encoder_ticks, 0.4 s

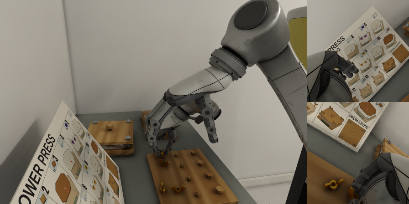R joints 39 34 -72 120 9 -90 83, 531 -56 37, 0 -1 -100, 100 4 0, 8, tips 16 37 134, 26 61 136, 7 61 135, -11 44 67. L joints 35 43 -26 144 37 -115 62, 520 218 257, 0 0 -100, -100 0 0, 104, tips 9 10 133, 25 -112 135, 6 -113 135, -11 -113 131. Torso joints 738. Base. Camera 599 571 454, -5 -94 -33, -100 5 2
2488,2431,1234,3416,2155,1021,2987,8,16,37,134,26,61,136,7,61,135,-11,44,67,2442,2540,1753,3690,2472,736,2754,104,9,10,133,25,-112,135,6,-113,135,-11,-113,131,738,0,0,2048

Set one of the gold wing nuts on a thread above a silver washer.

2554,2507,1291,3417,2291,1140,2849,0,17,47,131,25,55,133,6,56,133,-11,45,62,2442,2540,1754,3690,2473,735,2754,104,9,10,133,25,-112,135,6,-113,135,-11,-113,131,738,0,0,2048
